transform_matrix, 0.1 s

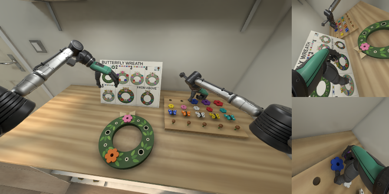R 673 -305 38, 0 0 -100, 43 -90 0, 34, tips 16 13 111, 15 81 112, 6 43 74, -10 40 66, -22 39 60. L 620 251 178, 0 0 -100, -14 99 0, 78, tips 15 0 124, 21 -93 125, 4 -93 125, -12 -93 122, -27 -91 108. Base. Head 3 32. Camera 148 5 481, 78 4 -63, 5 -100 -1
right matrix: 0.902 0.432 0.004 0.673 0.432 -0.902 0.001 -0.305 0.004 0.000 -1.000 0.038; gripper: 0.034; thumb: 0.016 0.013 0.111; index: 0.015 0.081 0.112; middle: 0.006 0.043 0.074; ring: -0.010 0.040 0.066; little: -0.022 0.039 0.060
left matrix: -0.990 -0.143 0.005 0.620 -0.143 0.990 0.000 0.251 -0.005 0.000 -1.000 0.178; gripper: 0.078; thumb: 0.015 0.000 0.124; index: 0.021 -0.093 0.125; middle: 0.004 -0.093 0.125; ring: -0.012 -0.093 0.122; little: -0.027 -0.091 0.108
base: 0.000 0.000 0.000
head: 0.050 0.550

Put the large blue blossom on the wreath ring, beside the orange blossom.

right matrix: 0.902 0.432 0.012 0.672 0.432 -0.902 0.002 -0.304 0.011 0.004 -1.000 0.028; thumb: 0.015 0.014 0.109; index: 0.015 0.079 0.110; middle: 0.006 0.043 0.073; ring: -0.010 0.040 0.065; little: -0.021 0.039 0.059
left little: -0.027 -0.095 0.107
